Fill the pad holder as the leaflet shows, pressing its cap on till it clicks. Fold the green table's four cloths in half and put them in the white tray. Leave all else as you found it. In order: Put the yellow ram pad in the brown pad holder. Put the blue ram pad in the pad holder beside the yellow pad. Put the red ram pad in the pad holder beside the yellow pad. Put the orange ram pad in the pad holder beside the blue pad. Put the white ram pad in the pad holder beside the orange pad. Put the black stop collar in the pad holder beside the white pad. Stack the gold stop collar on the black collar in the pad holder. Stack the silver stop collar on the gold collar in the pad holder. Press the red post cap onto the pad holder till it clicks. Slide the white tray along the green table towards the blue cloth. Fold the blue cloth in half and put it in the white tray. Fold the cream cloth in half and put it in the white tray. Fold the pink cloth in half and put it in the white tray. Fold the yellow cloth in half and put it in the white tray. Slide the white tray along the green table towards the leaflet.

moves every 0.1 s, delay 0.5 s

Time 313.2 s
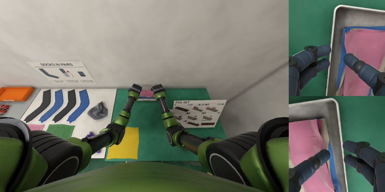C558 R523707382500600505496505400018t500481646i512517647m488517647e544651277 L481707382500600505498495600018t500518645i512483647m488483647e453650279 E500558

R508510529504501500500t500499500i500501500 L520510529504500500500i500499500
R507512528504500500500 L519512529504500500500m500500501
R505515524 L515515526
R504515520503500500500 L512516522502500500500
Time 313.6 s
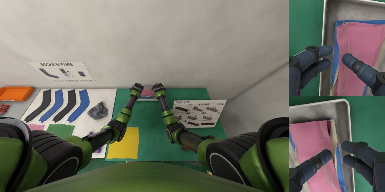C558 R525708388500600508496508400013t500484645i512514647m488515646e544650280 L485708387500600508497492600014t500516645i512485647m488485646e455648284 E500558

R503513514 L507513516502500500500
R502510509 L505510511
R501510505 L502510504
R500511502 L500511499
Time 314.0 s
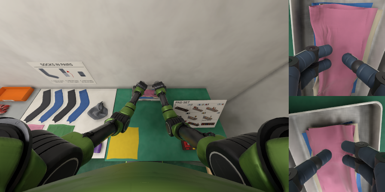C558 R527713398500599512496512401014t500484645i512515646m488515646e543646288 L492712398500599512497488599014t500516646i512485646m488485647e460642294 E500558

R499510497 L499509494
R499507493 L499506491
R499503488 L499503487
R500500485 L499501485
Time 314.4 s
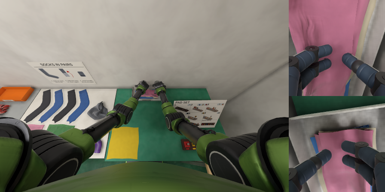C558 R528718403500599514495514401014t500484645i512515646m488515646e542643295 L495718404499599513497487599014t500516646i512485647m488485647e464634303 E500558

R500499484499500500500 L500499484499500500500
R500499484 L500499483
R500500484 L500500484
R500501484499500500500 L499501484499500500500
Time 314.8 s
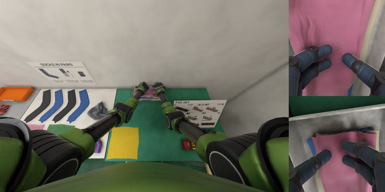C558 R528721403500599514495514401014t500484645i512515646m488515646e542642296 L495721403500599514497486599014t500516646i512485647m488485647e465632305 E500558

R499500485498500500500 L500500484498500500500
R499500485498500500500 L500499485498500500500
R499499486497500500500 L499499486497500500500
R500499487497500500500 L499498488
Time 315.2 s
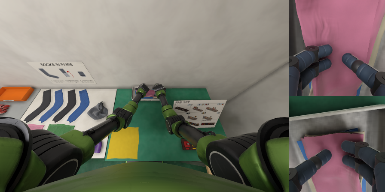C558 R528721398500599513495513401014t500484645i512515646m488515646e543645291 L495721398500599513497487599014t500516646i512485647m488485647e464638299 E500558

R500495490497500500500 L499495490497500500500
R500491492497500500500 L500491492497500500500
R500486493497500500500 L500486493497500500500
R500481494 L500482493497500500500
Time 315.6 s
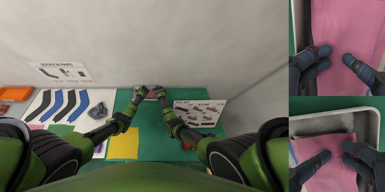C558 R528722392500599511495511401014t500484645i512515646m488515646e544648286 L495722392500599511497489599014t500516646i512485647m488485647e462641294 E500558

R500477492498500500500 L500477492
R500475490 L500475490
R499475489 L499475489
R499478489 L499477489
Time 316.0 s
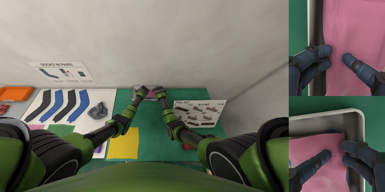C558 R528720389500600507495507400014t500484645i512515646m488515646e544649284 L495720389500600507497493600014t500516646i512485646m488485647e461643291 E500558

R500485492 L500484493
L500493496
R500498499
hold
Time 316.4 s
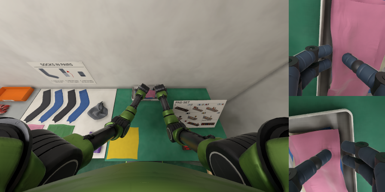C558 R528713387500600506495506400014t500484645i512515646m488515646e544650281 L495713387500600505497495600014t500516646i512485646m488485647e460645288 E500558

hold
R498499494t500498500i500502500m500503500 L496499496t500502500i500498500m500498500
R496498487t500496500i500505500m500505500 L492498493t500503500i500497500m500496500
R494498476i500504500 L486498488500499500500t500504500i500496500m500496500
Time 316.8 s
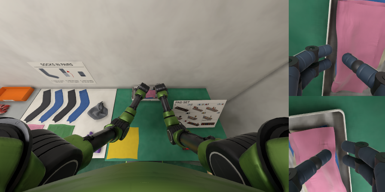C558 R528707384500600505495505400014t500484645i512515646m488515646e545651279 L495707385500600505497495600014t500516646i512485646m488485647e459647286 E500558

R491498468t500496500i500505500m500505500 L481498484m500497500
R489498460t500497500 L476499479t500504500i500496500m500496500
R487498455499500499500t500495500i500505500m500505500 L473498477499499499500
R486498452 L471498476499498500500t500504500i500496500m500495500
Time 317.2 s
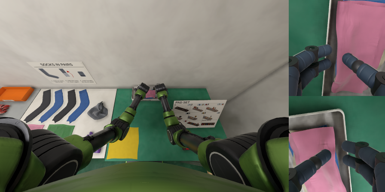C558 R528707383500600505495505400016t500482645i512516646m488516646e545651278 L494707384500600505497495600016t500517646i512484646m488484647e459647285 E500558

R486498451t500496500i500504500m500504500 L470498477i500497500m500497500
R486499452t500497500i500503500 L471498476499498500500t500504499i500495500m500495500
R485499452499499500500t500496500i500504500m500504500 L471498476i500497500m500497500
R483500453 L473499474499498500500t500505500i500495500m500496500
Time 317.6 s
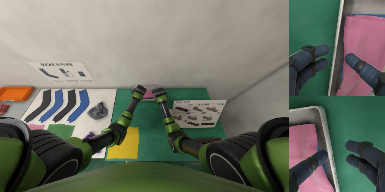C558 R525707372500600505495505400026t500478645i512521646m488521646e546654269 L487707378500600505496495600025t500522646i512480646m488480647e455650279 E500558

R481502454t500496500i500504500m500504500 L474499473m500497500
R478503455498500500500m500504500 L476500471500498500500t500505500i500495500m500495500
R477504455t500496500i500504500m500504500 L477500470500497500500
R476504456i500504500m500504500 L479501468499497500500t500504500i500496500m500495500
